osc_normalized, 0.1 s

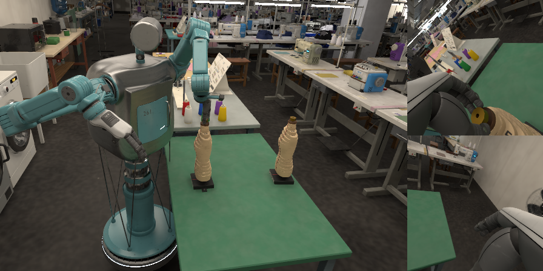R 418 -401 423, 0 31 -95, 100 0 0, 96, tips 15 -11 123, 21 103 125, 4 104 125. L 372 78 343, 0 0 -100, 47 -88 0, 25, tips 15 -27 124, 24 -67 125, 7 -67 125. Base. Camera 1009 -907 866, -48 75 -46, 83 56 4

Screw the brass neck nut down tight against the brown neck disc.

[0.000, 0.000, 0.000, 0.000, 0.000, 0.000, -1.00, 0.000, 0.000, 0.000, 0.000, 0.000, 0.000, 0.000, 0.000, 0.000, 0.000, 0.000, 0.000, 0.001, -0.001, -0.005, 0.86, 0.003, -0.025, -0.008, -0.003, 0.014, -0.001, -0.003, 0.013, -0.004, 0.000, 0.000, 0.000]
